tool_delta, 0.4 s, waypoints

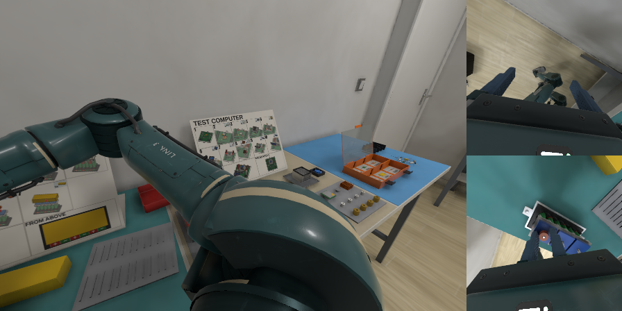R -371 343 56, 0 100 0, 31 0 95, 23. L -233 302 -514, 0 100 0, -70 0 71, 110. Base. Head -74 26. Camera 443, 0 44 90, 100 0 0

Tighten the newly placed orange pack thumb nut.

R500500499501500394500 B500500500 E500500
